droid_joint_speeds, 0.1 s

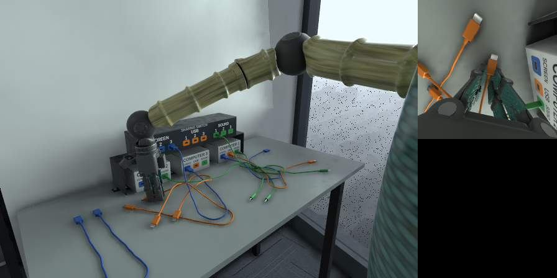R joints 100 7 61 79 -73 -71 7, 785 120 20, -4 -8 -100, 86 -51 0, 14. Torso joints 621. Camera 79 353 430, 81 -50 -30, -53 -85 -2

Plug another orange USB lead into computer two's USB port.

[0.11, 0.06, 0.03, 0.06, 0.11, -0.01, 0.08, 1.00, -0.001]
